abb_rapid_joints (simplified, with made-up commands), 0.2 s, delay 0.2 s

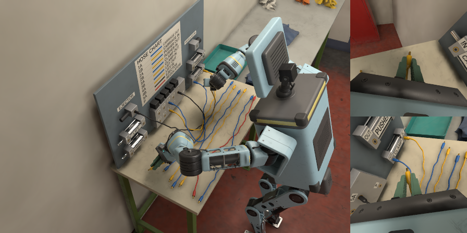R joints 125 24 -111 105 62 -100 -43, 555 -194 175, 49 -53 -69, -81 -57 -14, 12. L joints 118 46 -124 100 46 -87 -53, 560 419 70, 37 67 -65, 87 -48 0, 12. Torso joints 453. Base. Camera -133 1167 1489, 40 -56 -72, -85 -53 -6
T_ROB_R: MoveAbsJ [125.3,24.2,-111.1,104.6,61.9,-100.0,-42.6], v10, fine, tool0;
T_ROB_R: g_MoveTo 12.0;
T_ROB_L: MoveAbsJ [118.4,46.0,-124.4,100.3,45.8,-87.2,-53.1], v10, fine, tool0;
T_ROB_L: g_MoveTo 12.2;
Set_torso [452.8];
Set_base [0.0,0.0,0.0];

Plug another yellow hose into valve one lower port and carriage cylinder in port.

T_ROB_R: MoveAbsJ [123.9,16.0,-108.2,103.2,56.6,-92.8,-46.3], v300, fine, tool0;
T_ROB_R: g_MoveTo 0.5;
T_ROB_L: MoveAbsJ [118.0,52.6,-122.9,105.5,36.1,-78.6,-63.3], v150, fine, tool0;
T_ROB_L: g_MoveTo 0.1;
Set_base [0.1,0.0,0.0];
